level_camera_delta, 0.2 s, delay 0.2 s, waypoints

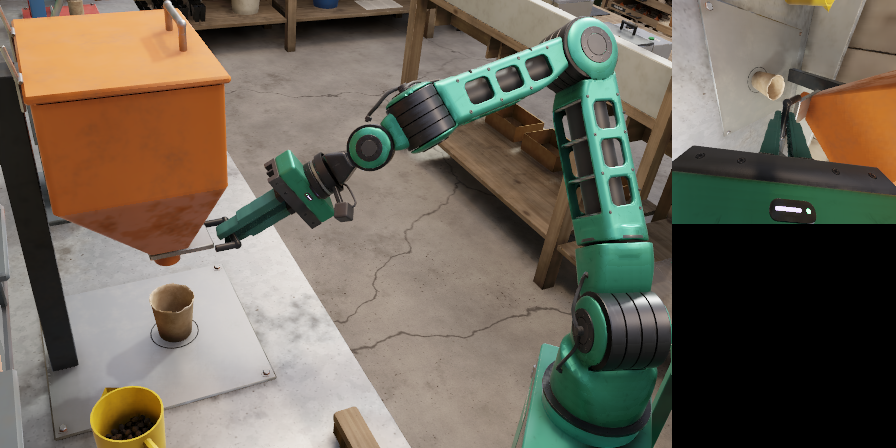R -137 649 902, -81 57 -11, -54 -81 -24, 11. Camera 838, 3 57 82, 100 -6 0

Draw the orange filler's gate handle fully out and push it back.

R513500506499500500489
